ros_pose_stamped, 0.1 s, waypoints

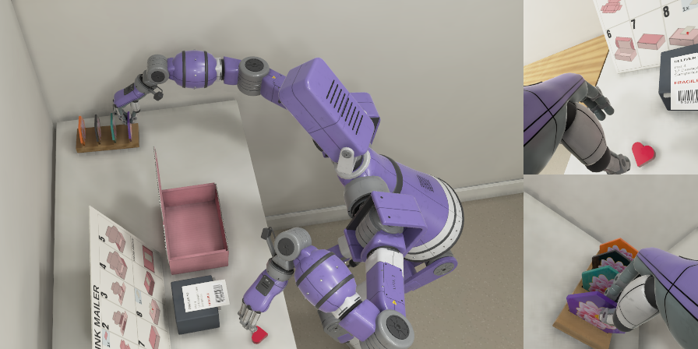R 713 -451 84, 7 0 -100, 100 -4 7, 2, tips 15 36 124, 21 53 126, 4 54 125, -13 53 122. L 427 319 133, -1 -1 -100, -80 -60 2, 62, tips 15 -9 124, 21 -85 125, 4 -85 125, -13 -86 122. Base. Camera 566 1080 1559, -12 -64 -76, -98 18 1
right_pose: {position: {x: 0.7129, y: -0.4513, z: 0.0836}, orientation: {x: 0.722, y: 0.691, z: 0.022, w: 0.025}}
right_gripper: {position: 0.0022}
right_thumb: {thumb_x: 0.0152, thumb_y: 0.0360, thumb_z: 0.1244}
right_index: {index_x: 0.0212, index_y: 0.0526, index_z: 0.1259}
right_middle: {middle_x: 0.0041, middle_y: 0.0537, middle_z: 0.1250}
right_ring: {ring_x: -0.0126, ring_y: 0.0533, ring_z: 0.1220}
left_pose: {position: {x: 0.4267, y: 0.3190, z: 0.1328}, orientation: {x: 0.894, y: -0.448, z: -0.003, w: 0.008}}
left_gripper: {position: 0.0616}
left_thumb: {thumb_x: 0.0149, thumb_y: -0.0088, thumb_z: 0.1244}
left_index: {index_x: 0.0208, index_y: -0.0854, index_z: 0.1255}
left_middle: {middle_x: 0.0042, middle_y: -0.0854, middle_z: 0.1252}
left_ring: {ring_x: -0.0126, ring_y: -0.0862, ring_z: 0.1219}
base: {forward: 0.0000, left: 0.0000, turn_left: 0.000}

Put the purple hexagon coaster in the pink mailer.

right_pose: {position: {x: 0.7108, y: -0.4509, z: 0.0843}, orientation: {x: 0.726, y: 0.687, z: 0.022, w: 0.025}}
right_gripper: {position: 0.0000}
right_thumb: {thumb_x: 0.0192, thumb_y: 0.0708, thumb_z: 0.1069}
right_index: {index_x: 0.0188, index_y: 0.0311, index_z: 0.1157}
right_middle: {middle_x: 0.0042, middle_y: 0.0454, middle_z: 0.1205}
right_ring: {ring_x: -0.0116, ring_y: 0.0477, ring_z: 0.1195}
left_pose: {position: {x: 0.4263, y: 0.3184, z: 0.1328}, orientation: {x: 0.893, y: -0.450, z: -0.002, w: 0.006}}
left_gripper: {position: 0.0619}
left_thumb: {thumb_x: 0.0150, thumb_y: -0.0085, thumb_z: 0.1244}
left_index: {index_x: 0.0208, index_y: -0.0860, index_z: 0.1255}
left_middle: {middle_x: 0.0042, middle_y: -0.0855, middle_z: 0.1252}
left_ring: {ring_x: -0.0127, ring_y: -0.0860, ring_z: 0.1218}
base: {forward: -0.0005, left: 0.0000, turn_left: 0.000}
